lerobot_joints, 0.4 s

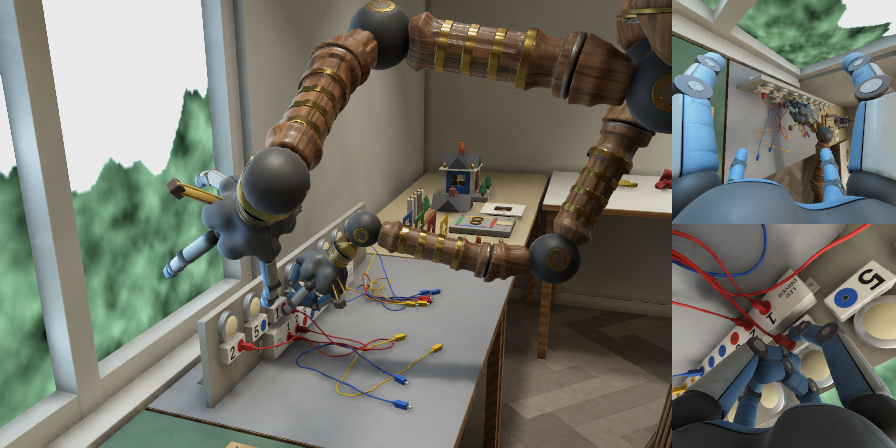R joints -52 26 41 84 -23 -62 8, 836 14 117, 67 3 -75, 74 4 67, 0, tips 0 18 152, 23 0 179, 0 -24 110, -23 0 179. L joints -5 103 112 104 -61 -114 57, 704 455 439, 61 -61 -51, 56 -13 82, 195, tips 0 110 179, 110 0 179, 0 -110 179, -110 0 179. Torso joints 424. Base. Camera 186 1275 747, 37 -88 -29, -93 -38 -3
{"right_j1.pos": -51.7, "right_j2.pos": 26.2, "right_j3.pos": 40.5, "right_j4.pos": 83.5, "right_j5.pos": -22.8, "right_j6.pos": -61.7, "right_j7.pos": 8.1, "right_grip.pos": 0, "right_thumb_x.pos": 0.0, "right_thumb_y.pos": 18.1, "right_thumb_z.pos": 152.3, "right_index_x.pos": 22.8, "right_index_y.pos": -0.3, "right_index_z.pos": 179.1, "right_middle_x.pos": 0.0, "right_middle_y.pos": -24.4, "right_middle_z.pos": 109.6, "right_ring_x.pos": -22.7, "right_ring_y.pos": -0.1, "right_ring_z.pos": 178.7, "left_j1.pos": -4.9, "left_j2.pos": 103.0, "left_j3.pos": 111.5, "left_j4.pos": 104.4, "left_j5.pos": -61.1, "left_j6.pos": -113.7, "left_j7.pos": 57.3, "left_grip.pos": 100, "left_thumb_x.pos": 0.0, "left_thumb_y.pos": 109.7, "left_thumb_z.pos": 178.8, "left_index_x.pos": 109.8, "left_index_y.pos": 0.0, "left_index_z.pos": 178.8, "left_middle_x.pos": 0.0, "left_middle_y.pos": -109.8, "left_middle_z.pos": 178.8, "left_ring_x.pos": -109.8, "left_ring_y.pos": 0.0, "left_ring_z.pos": 178.8, "t1.pos": 423.5, "forward.pos": 0.0, "left.pos": 0.0, "turn_left.pos": 0.0}

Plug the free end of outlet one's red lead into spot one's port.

{"right_j1.pos": -54.1, "right_j2.pos": 25.7, "right_j3.pos": 42.4, "right_j4.pos": 84.4, "right_j5.pos": -24.2, "right_j6.pos": -62.6, "right_j7.pos": 10.0, "right_grip.pos": 0, "right_thumb_x.pos": 0.0, "right_thumb_y.pos": 22.6, "right_thumb_z.pos": 146.0, "right_index_x.pos": 22.6, "right_index_y.pos": -0.1, "right_index_z.pos": 179.1, "right_middle_x.pos": 0.0, "right_middle_y.pos": -26.2, "right_middle_z.pos": 113.7, "right_ring_x.pos": -22.3, "right_ring_y.pos": -0.2, "right_ring_z.pos": 178.7, "left_j1.pos": -4.9, "left_j2.pos": 103.0, "left_j3.pos": 111.5, "left_j4.pos": 104.4, "left_j5.pos": -61.1, "left_j6.pos": -113.7, "left_j7.pos": 57.3, "left_grip.pos": 100, "left_thumb_x.pos": 0.0, "left_thumb_y.pos": 109.7, "left_thumb_z.pos": 178.8, "left_index_x.pos": 109.8, "left_index_y.pos": 0.0, "left_index_z.pos": 178.8, "left_middle_x.pos": 0.0, "left_middle_y.pos": -109.8, "left_middle_z.pos": 178.8, "left_ring_x.pos": -109.8, "left_ring_y.pos": 0.0, "left_ring_z.pos": 178.8, "t1.pos": 423.8, "forward.pos": 0.0, "left.pos": 0.0, "turn_left.pos": 0.0}
